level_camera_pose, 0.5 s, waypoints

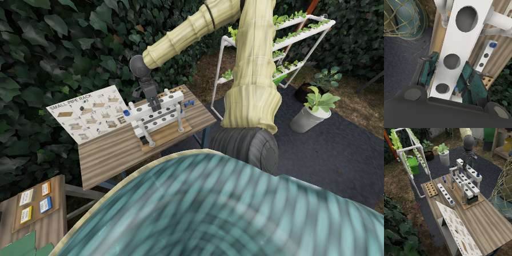R -220 537 524, 0 100 0, -52 0 86, 52. Base. Camera 853, 0 83 56, 100 1 0
R445634381500600500448500586052 B500500500

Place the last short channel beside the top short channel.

hold
